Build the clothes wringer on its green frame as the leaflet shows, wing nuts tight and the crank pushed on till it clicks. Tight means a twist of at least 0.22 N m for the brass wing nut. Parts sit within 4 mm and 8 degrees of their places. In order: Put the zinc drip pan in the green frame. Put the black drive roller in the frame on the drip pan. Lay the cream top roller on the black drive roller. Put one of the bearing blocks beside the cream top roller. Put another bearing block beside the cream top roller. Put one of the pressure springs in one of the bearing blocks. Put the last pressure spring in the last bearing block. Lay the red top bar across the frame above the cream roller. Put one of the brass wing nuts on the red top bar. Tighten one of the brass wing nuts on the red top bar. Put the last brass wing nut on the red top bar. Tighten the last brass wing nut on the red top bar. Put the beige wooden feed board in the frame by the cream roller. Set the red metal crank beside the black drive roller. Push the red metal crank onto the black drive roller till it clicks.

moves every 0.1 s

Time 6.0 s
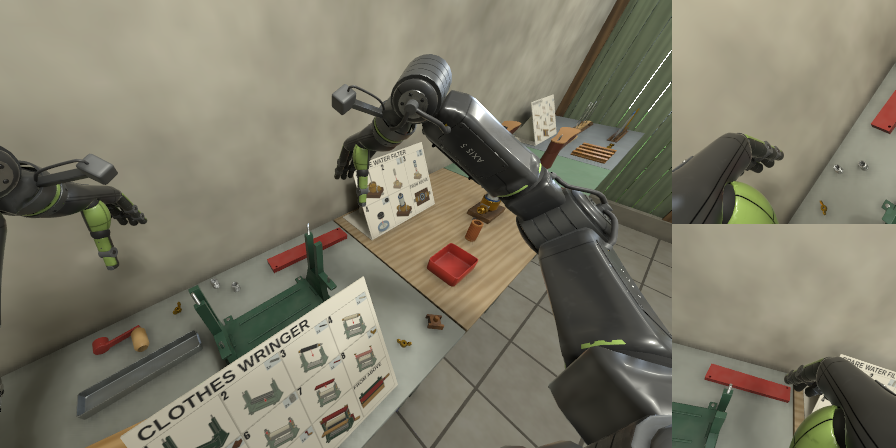C540 R506562358484598491462502593096t515488623i521606624m504606625r487607622l472604602e585556321 L404573327500600500528500404096t515512623i521394624m504394625r487393622l472396602e389583261 E486539

R466500472489494516500e500499500
R464497468487494517500e500497500
R463497463484494518500e500498500
R463492458480495519500e500498500 Le499500499
R465489455476496520500e500498500
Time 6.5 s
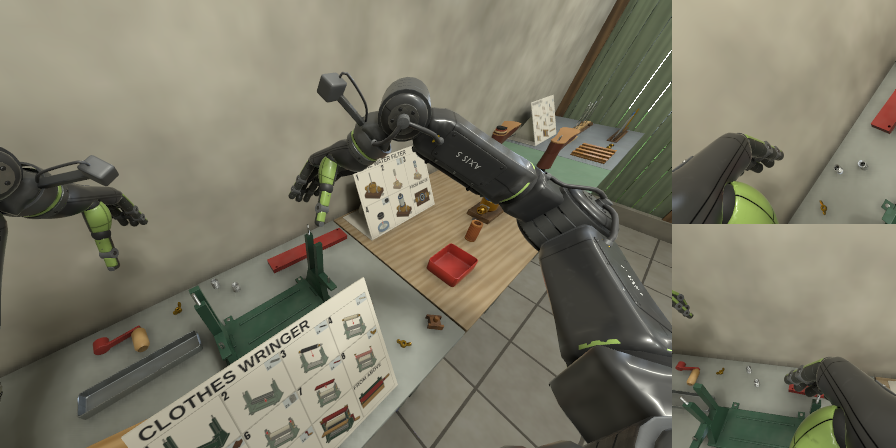C540 R486561338458582462450514585096t515488623i521606624m504606625r487607622l472604602e585555321 L404574327500600500528500404096t515512623i521394624m504394625r487393622l472396602e389583260 E486540

R467486453473497520500e500499501
R469481453469498519500e500498501
R473478455464500518500e500499501
R476472458460502517500e500498500 Le500500499
R480471465457504515500e501499500 Le500503499
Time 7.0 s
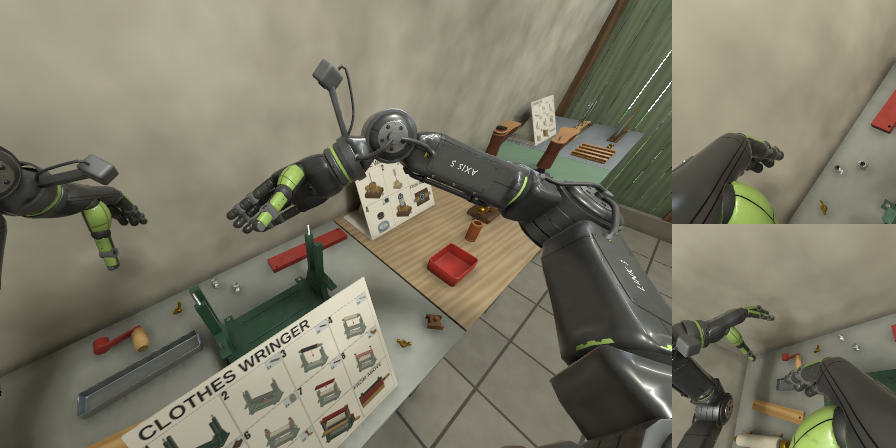C540 R470549312440529425439544566096t515488623i521606624m504606625r487607622l472604602e585553321 L404574327500600500528500404096t515512623i521394624m504394625r487393622l472396602e389583260 E486540

R483469473454506514500e500497499
R485469484450508511500e501497500 Le500500500
R487473496447510508500e499499500
R489480507445512506500e499500500
R490489517444514503500e501498500 Le502503501
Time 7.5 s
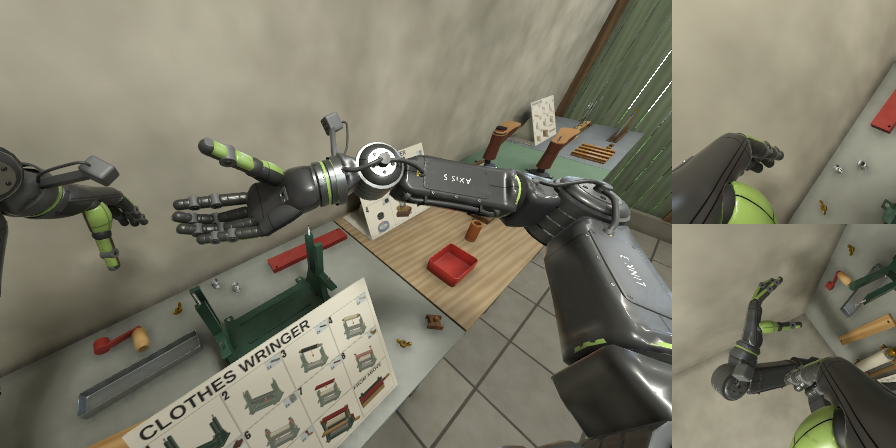C540 R461532307428447454437577509096t515488623i521606624m504606625r487607622l472604602e585551321 L404574327500600500528500404096t515512623i521394624m504394625r487393622l472396602e389583260 E486540

R492500526443516500500e499498500
R495510533442518498500e499497500
R499515536441519498500e500494500
R503521535438520498500e499493500
R507519530438520499500e499487499
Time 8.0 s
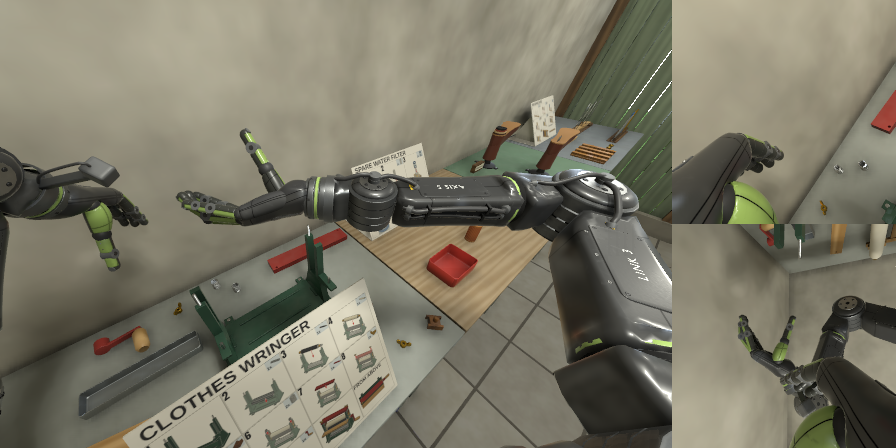C540 R458539329424453546435556449096t515488623i521606624m504606625r487607622l472604602e585547321 L404574327500600500528500404096t515512623i521394624m504394625r487393622l472396602e389583260 E486539

R509517523441519501500e498486499
R510511515445518503500e497485499
R511509508449518504500e497485499
R512511502452519505500e496486499
R513512498454519506500e497488499
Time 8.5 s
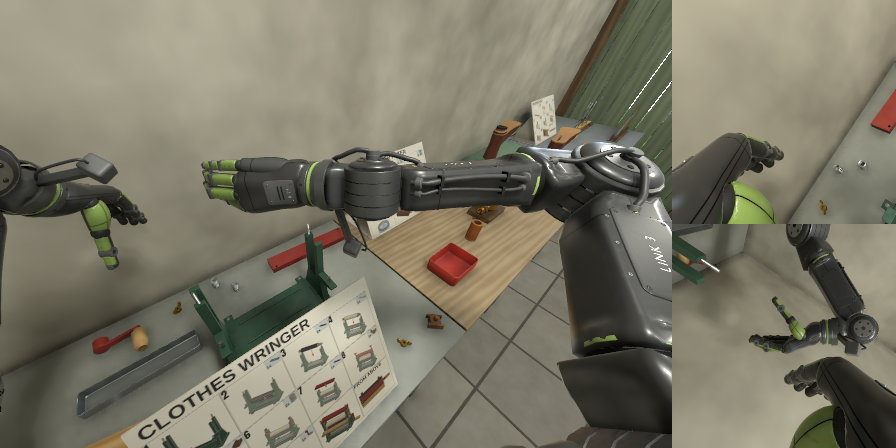C540 R463548337446514583417503445096t515488623i521606624m504606625r487607622l472604602e584538320 L404573327500600500528500404096t515512623i521394624m504394625r487393622l472396602e389583261 E486540

R514513494456520506500e498489499
R515513491459520505500e498488498
R516513487462521504500e498488498
R516512485465522504500e498488498
R516511484467522503500e498489498
